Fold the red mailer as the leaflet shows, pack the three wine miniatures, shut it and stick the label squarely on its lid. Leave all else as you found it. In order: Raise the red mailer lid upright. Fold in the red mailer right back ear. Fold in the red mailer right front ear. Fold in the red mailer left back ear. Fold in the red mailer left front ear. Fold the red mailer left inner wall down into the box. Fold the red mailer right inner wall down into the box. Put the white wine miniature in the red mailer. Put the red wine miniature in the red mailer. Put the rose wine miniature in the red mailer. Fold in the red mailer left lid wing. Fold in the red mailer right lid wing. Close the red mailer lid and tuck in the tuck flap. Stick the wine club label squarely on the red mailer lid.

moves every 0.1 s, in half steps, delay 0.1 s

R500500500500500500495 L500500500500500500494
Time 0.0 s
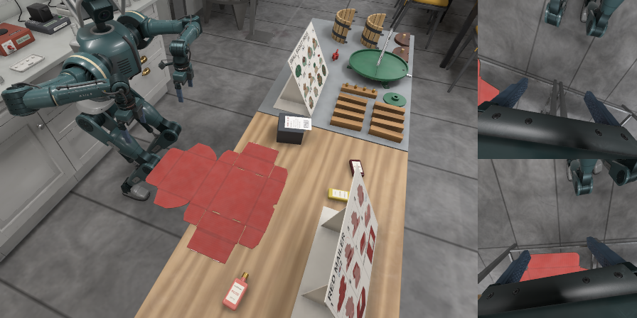C548 R401699461501600500524500597110e329643438 L442702529500600500524500597110e445657602

R539494475498504480500 L541508496483506488500
R596486437493508449496 L604520486458518471492
R627472411489508430500 L642520489446528459500
R630458399484506426494 L650510501446534449494e511542607
R617444398480506429500e501576487 L633496513453536441500
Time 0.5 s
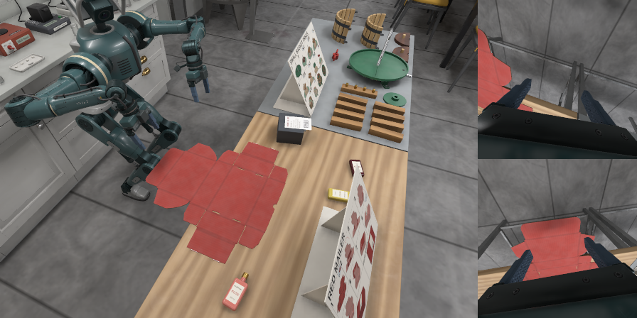C548 R421694447538592493528496596097e327653436 L465705527520593469541521589094e448663615

R601436400476504433500 L611486525463536439500
R592426400471500435494 L590480534470536437495
R588412394464498431500 L574474547476538433500
R581402396456496429494 L553472555480540429494
R571392409445492429500 L529470560486542427500
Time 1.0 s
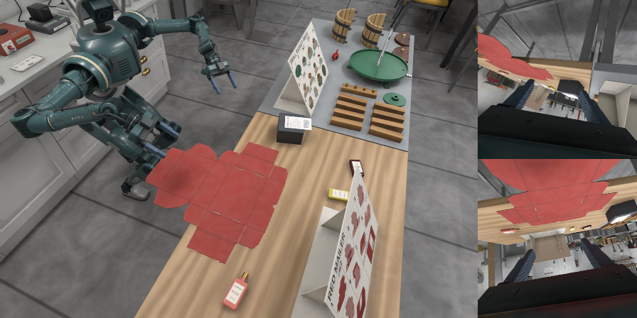C548 R447674418584547474528504596085e327663434 L491701537547557432579506561083e446673643

R562394435438486432493 L504474562491542424494e456506592
R555406469432480441500 L482478564493542423500e452492586
R546424500432478451493 L461482562496542429495e452482577
R537446525436478462500 L448488556497538440500
R530464537443480469500e533502499 L444494550499534447500
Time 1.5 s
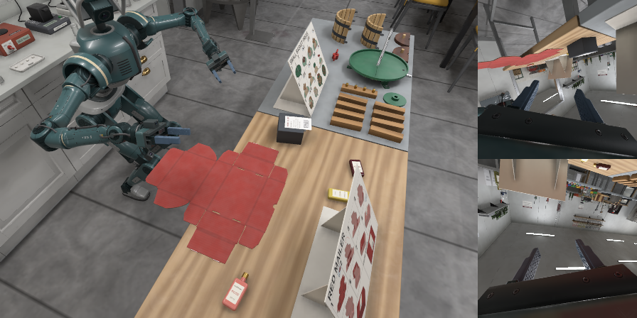C548 R461652407597486479524541588069e336678433 L489695552543521412584455530070e433674667

R531478555443476476494e544508499 L430498553499534445494
R538502584432466480500 L405504564498540438500e443488556
R537518607425460483494 L384512573497546436495
R533540621422454489500 L370516575496548438500
R526560622424452496494 L366520575496546444496
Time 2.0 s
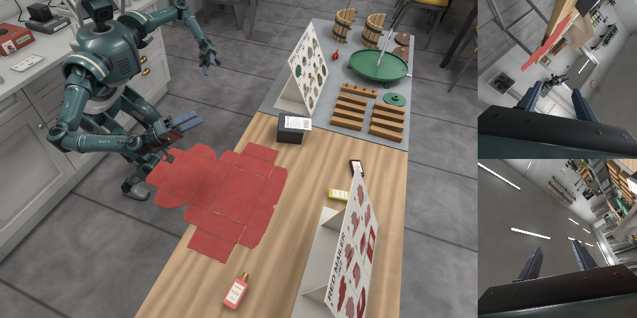C548 R471650429589466530516586549057e349679433 L462696572511502401547412504059e418671683

R517580618426450501500 L366520575496544448500
R505594606427448508494 L366522575494544452495
R495602589427448513500 L366522575492546457500
R484604569428448517495 L394516561494538469500
R473606549429448524500 L445508531497520486500
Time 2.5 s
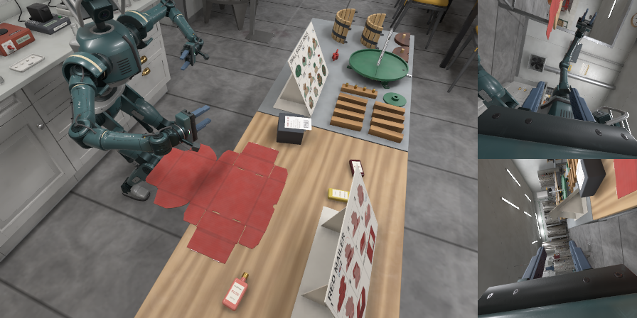C548 R474674458562511578501599485041e367678437 L425701592471500404504400499050e397671694

R472584525444460524500
R483542508470480513500 L501500498500502500500
hold
R500500500500500500500
hold
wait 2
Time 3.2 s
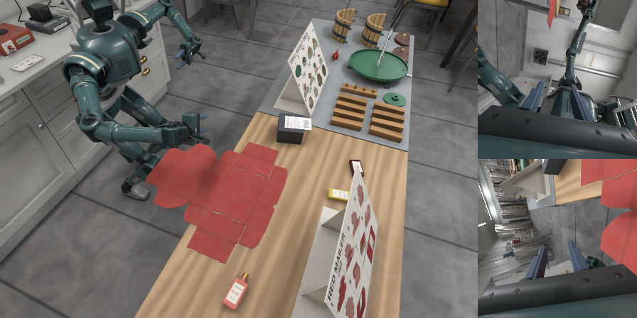C548 R470688463539544581496588454040e377673440 L421702594465500406500400500050e394671695

B501499500
B502496501
B503493501
B505490501
B507487502
B508484503
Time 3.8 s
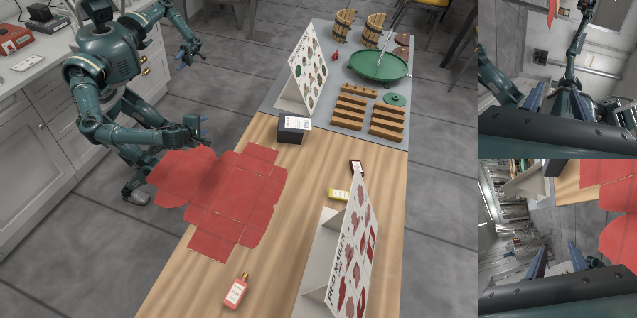C548 R471688460539544581496589454040e378673437 L422702591466500406500400500050e394671693

B509481503
B511479503
B513476503
B513474504
B514472504
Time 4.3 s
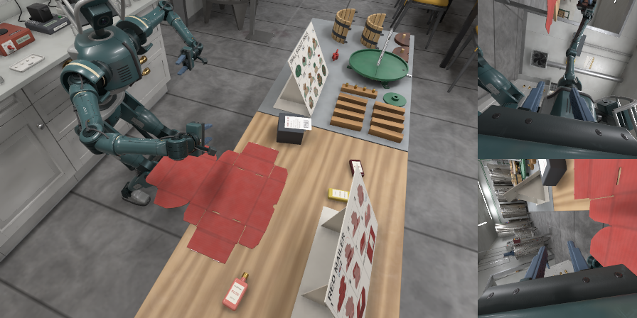C548 R475688449538544581497589454040e382673426 L425702579467500406500400500050e396671681

B515470505
B517468505
B517467505
B518465505
B519463506
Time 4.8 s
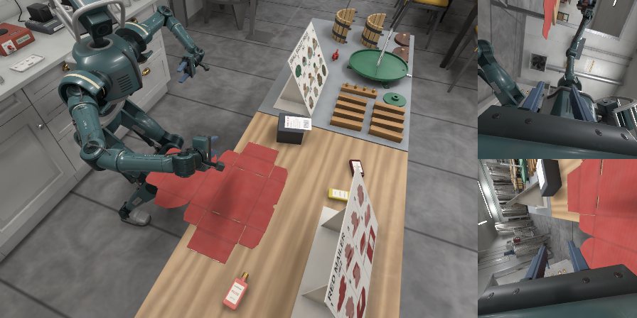C548 R482688432536544582497589454040e389673408 L429702561469500405500400500050e398671664

B519462506
B519462505
B519462505
B520462506
B520462506
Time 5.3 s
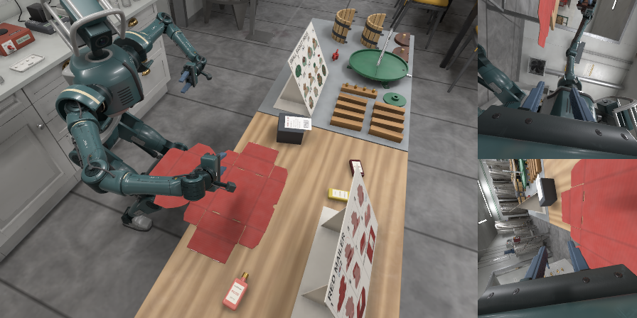C548 R490688412535544583498589454040e398673386 L435702540471500404500400500050e401671642

B520462506
B520462506
B519462506
B519463505
B518465505
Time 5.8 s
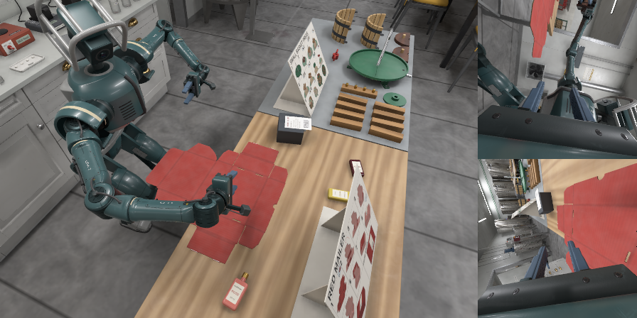C548 R500688392533544584500589454040e408673364 L441702519473500404500400500050e405671620

B517466505
B516468505
B516470505
B515471505
B514473504
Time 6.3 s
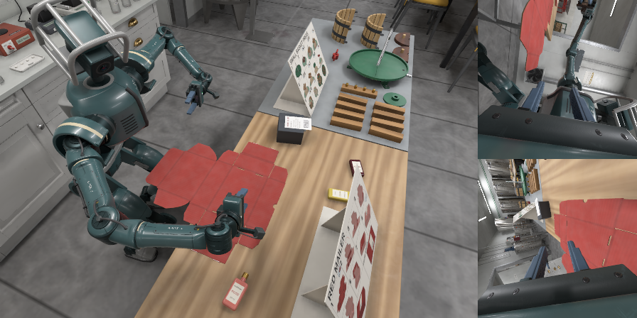C548 R508688376531544584500589454040e417673345 L447702501475500403500400500050e409671601

B512475503
B511478503
B510481503
B509484503
B507486502
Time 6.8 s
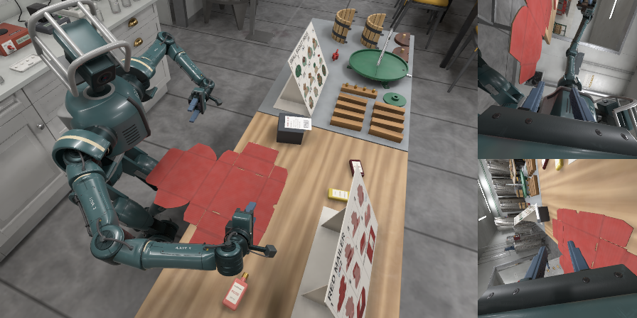C548 R513688364530544585501589454040e423673332 L451702489476500403500400500050e412671587

B505489502
B504492501
B503495501
hold
hold
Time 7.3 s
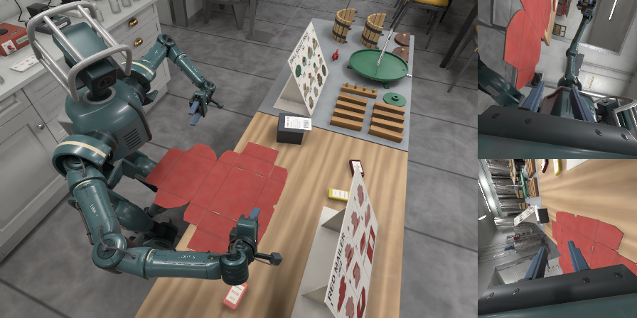C548 R516688360529544585501589454040e426673326 L452702484477500403500400500050e413671582

hold
R497524497 L496526498
R495548491 L494550498
R496558490 L494560498
R495552491 L494556498
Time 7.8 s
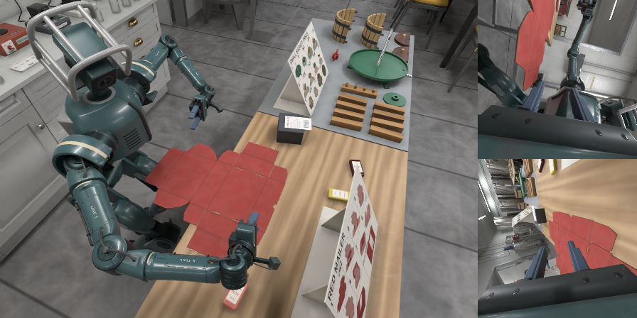C548 R515695359529544585501589454040e425675326 L451709484477500403500400500050e415672581

R498532495 L496534498
R499510497
hold
L500500500
L499506497500500500497
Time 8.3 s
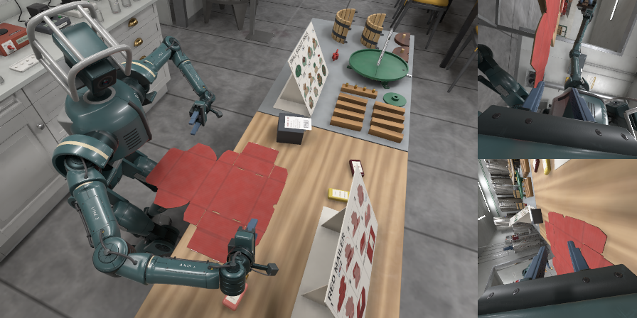C548 R514701358530544585501589454040e424678326 L451715484477500403500400500050e419673580

L494540482
L490570463500500500492
L486564442
L482544425500500500489e563534468
R500500500 L478524413e560532467
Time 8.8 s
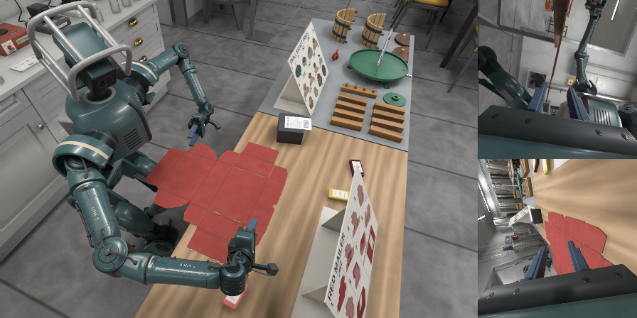C548 R514701358530544585501588453040e424678326 L449726476477500403500400500039e429679577

L478512413500500500500e552534465
L484504445e528522479
L494500482
hold
L502498501500500500491
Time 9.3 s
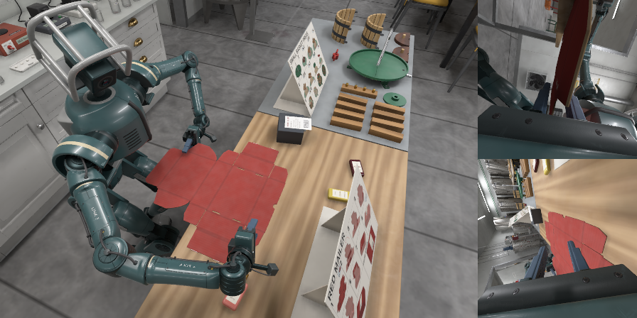C548 R514701358530544585501589453040e425678326 L444730459476500403500400500028e439686570

hold
hold
hold
L499500502500500500491
hold
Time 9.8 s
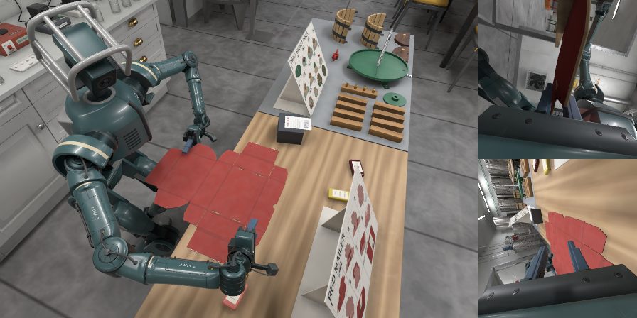C548 R514701358530544585501589453040e425678326 L445730459476500403500400500015e439686570

L500500500
hold
L500500500500500500490
hold
L500500500
hold
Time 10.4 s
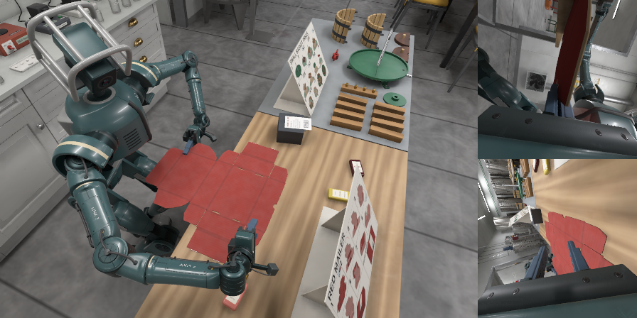C548 R514701358529544585501589453040e425678326 L444730459476500403500400500003e439685570

L504502502
L514508508498498495500
L524516515496496490500
L519530510493496482500
L510544502489498474500
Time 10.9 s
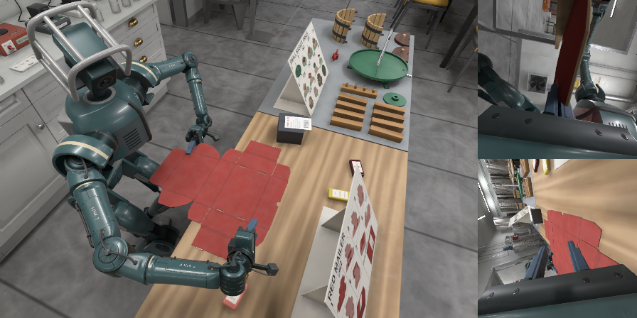C548 R514701358530544585501589453040e425678326 L448732461477499403494400503003e439686570

L508548497488498471500
L506544496489498474500
L503528499493500486500
L500510500497500497500
hold
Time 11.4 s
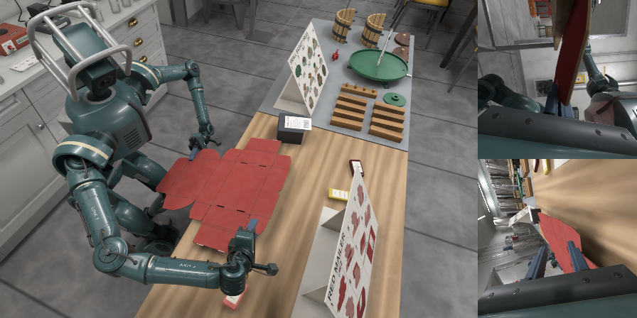C548 R514701358529544585501589453040e425678326 L449742461477495403473404512003e441695566

hold
R505530493500500496500
R510560487499500493500
R514560493
R515544511
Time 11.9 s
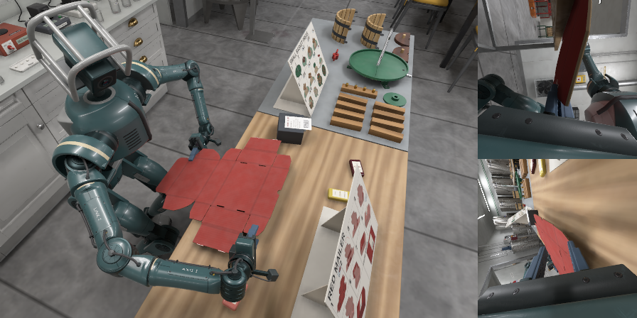C548 R516709356531544585504588453040e425681327 L449742461478495403472405511003e441695566

R516524544
R518506566500500500487
R510496552
R504496526500500500481
R500496511
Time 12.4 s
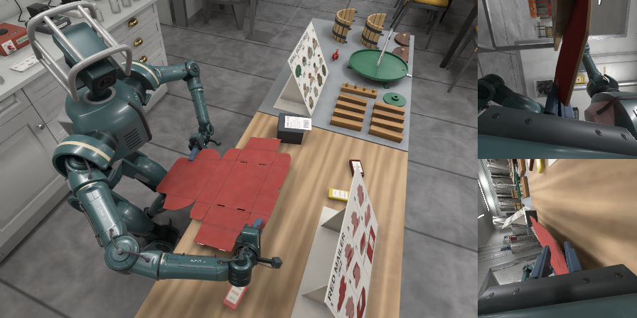C548 R520713367531544585504588453023e428684329 L449742461478495403473404511003e441695566

R500496511500500500492
R499496506500500500494
hold
R500500500
R500500500500500500497
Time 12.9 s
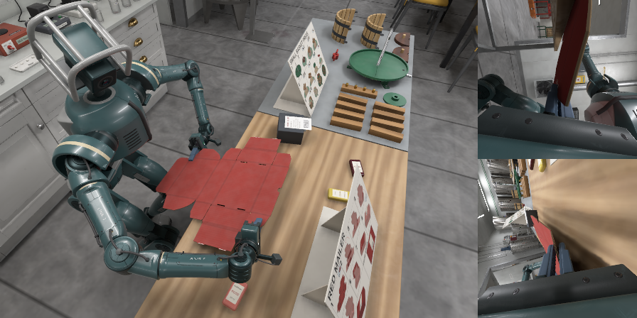C548 R520712369531544585504588453009e428683329 L449742461478494403473404512003e441695566

hold
hold
hold
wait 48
R500500500498500499500 L500496500501500503500
R503502499494500489500 L499468497507500518500
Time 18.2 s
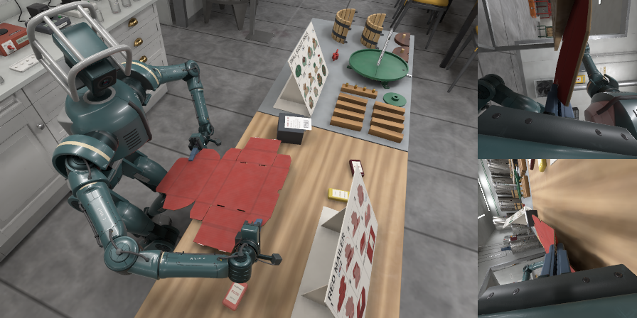C548 R520712369531543585504588453003e428684329 L449742461478495403473404511003e441695566

R504504500492498477500 L497438497514498534500e495450522
R504506502492496473500 L496424494516498539500
R503508503491494470500 L499422493515496541500
R502508505494492469500 L507422490515496541500
R502510505494492467500 L517422486513496540500
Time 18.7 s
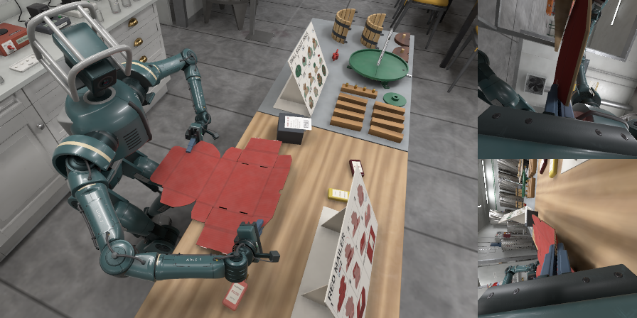C548 R521713368538542582524581447004e425685327 L448726460480502402506400497003e438684571

R502510505498488464500 L526422480513496540500
R501510507499486462500 L533420479513496540500
R501512509499484462500 L535420478513494540500
R498512510499484462500 L535422478511494540500
R496510509498484460500e502518510 L540432478510496537500e524454484
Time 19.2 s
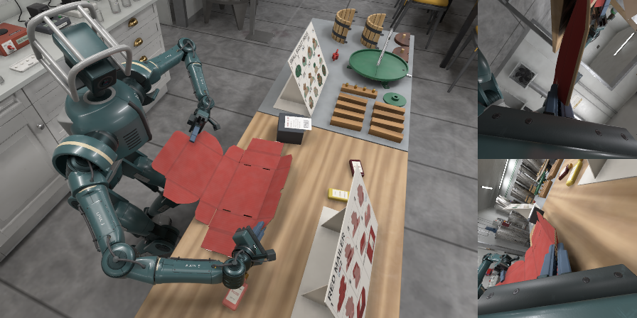C548 R522716368543531585554566448004e424691328 L455705455481510402544412482003e439671572

R492506508496482459500 L544442478509496534500e532452477
R490502509494482458500 L549450477510496533500e533456473
R487502510492480457500 L552456479508498532500
R486500512492480457500 L554458480509498530500
R486502512494480458500 L555458478512496529500
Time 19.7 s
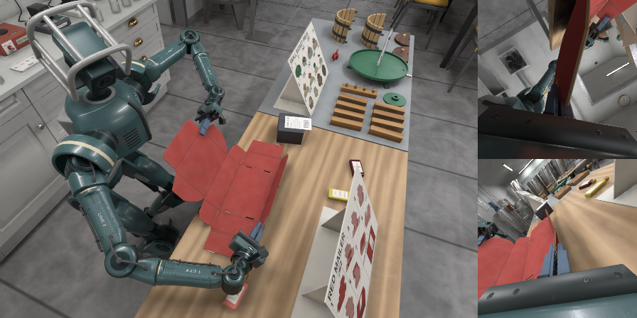C548 R520717368542521589581536453004e424695330 L467691451478513403571434475003e446659566

R486500512494480458500 L554460475512496529500
R486500512492480457500 L553464477510496528500
R484500513489478459500 L552472479509498525500
R484500513487478460500 L551480478508498521500
R484500513486478461500 L548486479508498521500
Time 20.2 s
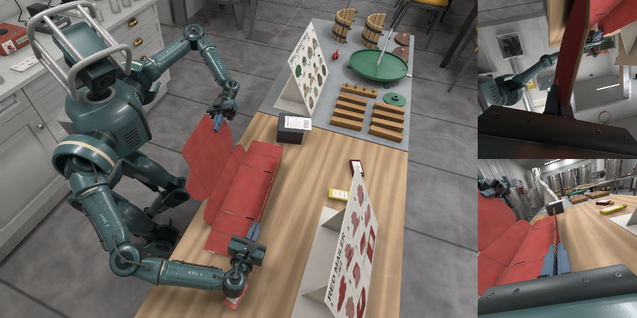C548 R517717370534515593594498466004e425699333 L481681446474515405587460470003e454649557

R485502511486478461500 L548490479509498519500
R485502511484478461500 L546492478508498517500
R484502513484480461500 L541494480507498514500
R484502513483480462500 L528498486505498509500
R484506513480480465500 L513502490e508508492
